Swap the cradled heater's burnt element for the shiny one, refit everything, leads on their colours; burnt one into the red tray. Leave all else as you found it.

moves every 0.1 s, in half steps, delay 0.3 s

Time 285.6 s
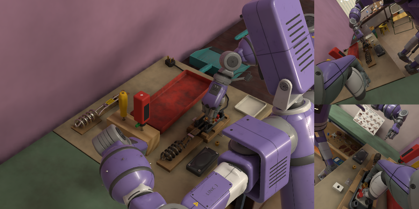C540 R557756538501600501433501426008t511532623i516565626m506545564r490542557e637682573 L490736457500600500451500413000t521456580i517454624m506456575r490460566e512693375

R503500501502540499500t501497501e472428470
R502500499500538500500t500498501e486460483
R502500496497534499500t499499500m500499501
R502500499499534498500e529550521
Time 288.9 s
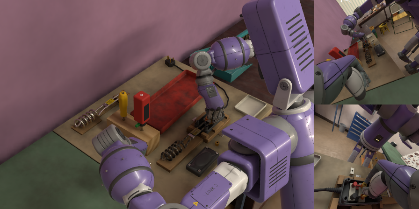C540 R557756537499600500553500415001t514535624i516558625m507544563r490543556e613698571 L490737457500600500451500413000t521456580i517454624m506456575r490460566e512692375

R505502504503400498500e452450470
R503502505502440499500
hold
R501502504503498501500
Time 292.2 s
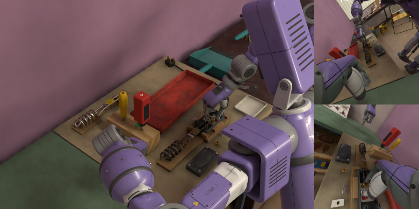C540 R557756538501600501405501467010t515529624i515564625m507544566r490541561e639670570 L490737457500600500451500413000t521456580i517454624m506456575r490460566e512693375

Rt505497501m500500501e503526505
hold
Rt506496501
Rm499500503r500499503
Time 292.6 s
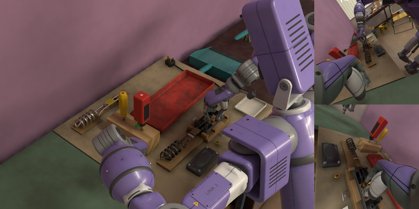C540 R557756538500600501400500499007t512531623i515564625m507544569r490541562e643680572 L490737457500600500451500413000t521456580i517454624m506456575r490460566e512693375

Rt503502501i500495500m499500505r500499505
R503502498498498501500
R503502498498494501500t502502501i500495500r500500502
R502502499500490500500t501503501i500499500m500500501
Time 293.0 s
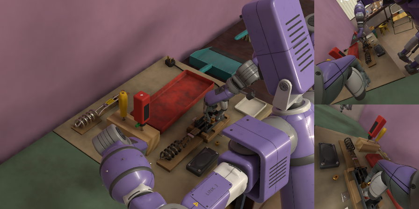C540 R557756538500600501400500500007t513531623i515564625m506543571r490540563e643682573 L490736457500600500451500413000t521456580i517454624m506456575r490460566e512693375

R502502499501480497500t501504500
R502502499499468498500t501502499i501493498
R500502500500456500500t502506497i502487496m500500498r500500498e499494498
R498500501500446500500t502507497i502485496m500500497r500500497e499510503
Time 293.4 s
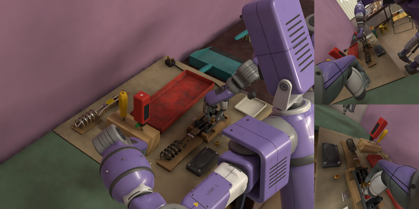C540 R558756538500600500400500494003t514535625i515562626m506544574r490540566e644682573 L490736457500600500451500413000t521456580i517454624m506456575r490460566e512693375

R498500501500440500500t501506498i502488497m500500497e497532507
R500500500500436500500t501509497i502487496m500500497r500500497e495558511
R502500499500422500500t500511496i502487495m500500497r500500497e481580511
R502500499498408501500t500513496i502485495m500500497e462578509
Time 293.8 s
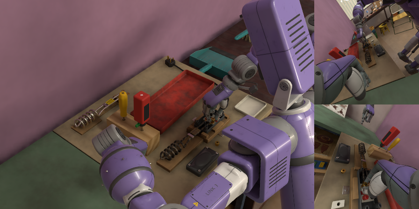C540 R557756538501600501408501461002t515535624i515560626m506544572r490540564e644681572 L490736457500600500451500413000t521456580i517454624m506456575r490460566e512693375

R501498497498398501500i503484494m500500497r500500497
R501498497500392500500m500500497
R501500497500388500500t502513496m500500497r500501497e401514493
R501500497500386500500
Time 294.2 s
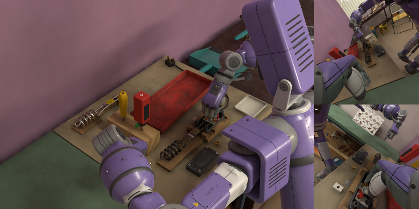C540 R557756538500600500447500415001t514536624i515560626m506544569r490540561e640695574 L490736457500600500451500413000t521456580i517454624m506456575r490460566e512693375

R501500497500388500500i502487495m500500497r500501498e403498479
R503500498502388499500e404484474
R504502499503388501500e415480471
R504502499503388501500t500515495i502489496m500501498r500501499e422472469
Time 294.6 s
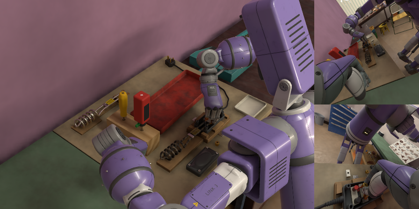C540 R557756537500600500526500403002t515534624i516558625m506544566r490541558e621700573 L490736457500600500451500413000t521456580i517454624m506456575r490460566e512693375

R504502499503388501500e433446466
R503502501503388501500e447448469
R503502501503420501500
R503502501502466499500
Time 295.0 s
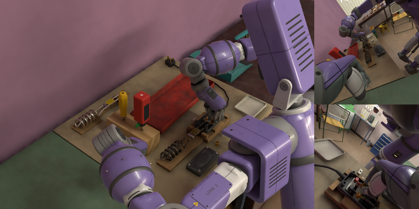C540 R557756537500600499589500454003t516533625i516558625m506545563r490542557e603696567 L490736457500600500451500413000t521456580i517454624m506456575r490460566e512693375

hold
R501502502
Rt499514496i501490497r500501500
R501502502503512501500t499506498i500495499
